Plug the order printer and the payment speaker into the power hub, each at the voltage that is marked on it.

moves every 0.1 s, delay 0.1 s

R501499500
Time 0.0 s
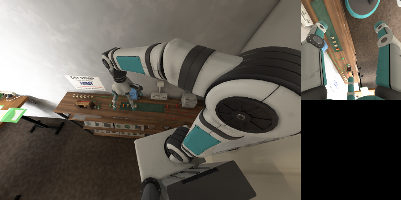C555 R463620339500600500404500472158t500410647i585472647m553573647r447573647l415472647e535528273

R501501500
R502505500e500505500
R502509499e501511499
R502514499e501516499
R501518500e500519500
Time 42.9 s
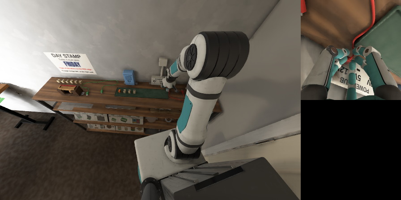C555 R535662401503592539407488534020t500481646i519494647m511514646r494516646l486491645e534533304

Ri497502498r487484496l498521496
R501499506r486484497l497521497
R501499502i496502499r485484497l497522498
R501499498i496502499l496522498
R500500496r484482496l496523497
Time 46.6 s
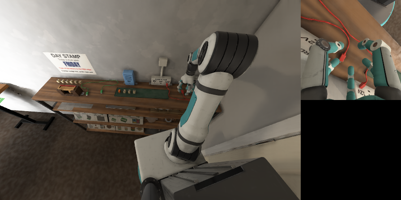C555 R568654380500598480406507534064t500460647i538487647m523532647r477532647l462488647e545537311

R501505498499500500500
hold
hold
R500504502500501500500t500502500i498501500m499499500r501499500l501501500
R500509504t500506500i495502500m497496500r503496500l504502500
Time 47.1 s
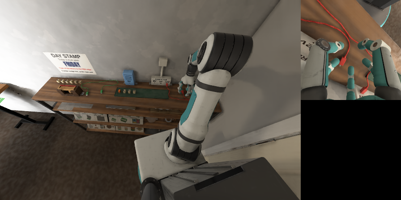C555 R568656380499597478406507533064t500460647i538487647m523532647r477532647l462488647e546538313

R500513504500502500500t500506500i494502500m497495500l505502500
R499515503501503500500t500506500i494502500m497495500r503496500l505501500
R499515503501503500500t500504500i495502500m497496500r503495500l505501500
R500512502500502500500t500504498i495502498m497496498r503496498l505501498
R501508501t500501500i498501500m499499500r501499500l501501500
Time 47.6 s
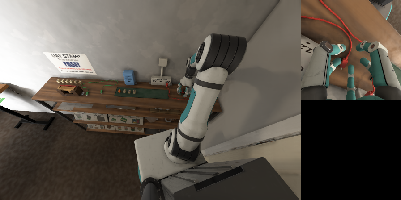C555 R568664382498597478408507537049t500468647i530490647m519526647r481527647l469490647e547541318

R501504500t500502500i498501500m499498500r502498500l503501500
Rt500503501i497501501m498497501r502497501l503501501
Rt500501500i498500500m499499500r500499500l501500500
Rt500505498i493502497m496495497r503495498l506502498
Rt500501500i499500500m499499500r501498500l502501500
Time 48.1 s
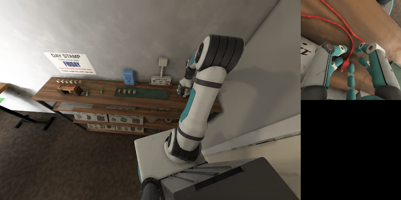C555 R568665382498597478408507538042t500471647i527491647m517523647r483524646l472491646e547542319

hold
Rt500500501i501500501r499501501l499500501
Rt500501500i499501500m499499500r501499500l501500500
R500500500t500505498i493502497m496494497r504495497l506502497
Rt500501500i499500500m499499500r501499500l501500500
Rt500501501i500500501m500500501l499500501
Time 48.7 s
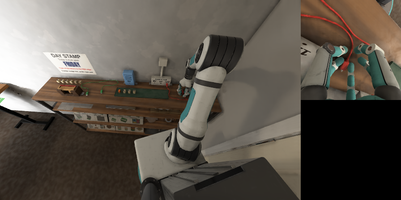C555 R568666383498597477408507538033t500475646i522493645m514519645r486520645l476492645e547542319

Rt500500501i500500501m500500501r499499500l500501500
R500499500t500504498i495502498m497495498r503495498l505502498
Rt500500499i501500500m500499500r500499501l501501501
Rt500501500i500500501m500500501r499500501l498500501
Rt500499501i501500501m500501501l499501501
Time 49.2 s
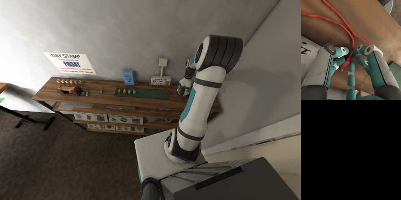C555 R568666383498597477408507538031t500477646i521493646m513518646r487520646l477491646e547542319

R501499500t500503499i495502498m497496498r502496498l504503498
Rt500506497i490503495m494492495r505492495l509504495
Rt500500501i501499500m500501500r500498500l501501500
hold
Rt500497502i506498503r497499502l498502502
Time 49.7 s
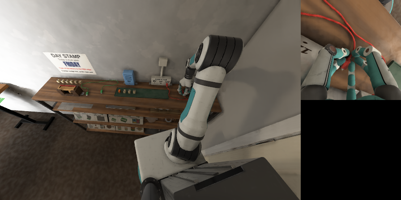C555 R568666383498597477408507538026t500479646i518494644m511515645r488519646l479491646e547542319

Rr498499501l499503501
Rr498498501
Rt500501500i499500500m500499501r500497500l500502500
R500496499501501500500t500503499i497501499m499497499r502495498l504503498
R500490499502501499500t500501500i499501500m500499500r500498499l502502499
R500480498503500499500r500498499
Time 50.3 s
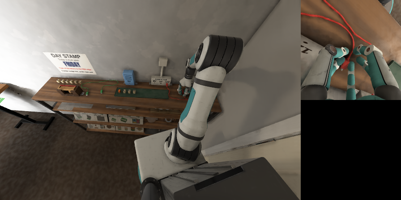C555 R568664383498598478408507539027t500479646i520493646m513517646r488519647l478492647e547541318

R500472495505500499500r499498499l502503499
R501464490507501498500r500497499
R502458484508501498500t500501500i499500500m499499500l501502499
R504455477508503498500t500503499i497501499m498498499r501496498l503503498
R507456470508504497500t500506497i492502496m496494496r504492496l508504496
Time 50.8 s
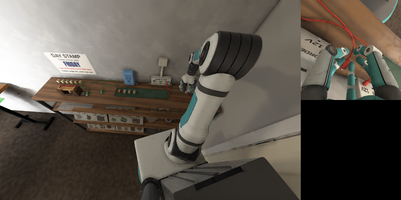C555 R569647378501600490409505541027t500479647i520494646m512517646r488519647l479491647e542532297

R513462463510504497500t500508496i489503494m494491494r507489494l512506494
R517471459513504498500
R522483462515503497500r503490496
R525495471515501496500t500499500i501500501m500501501r499494498l503506498
R526508486513498496500t500501500i498501500m499499500r500491497l505507497
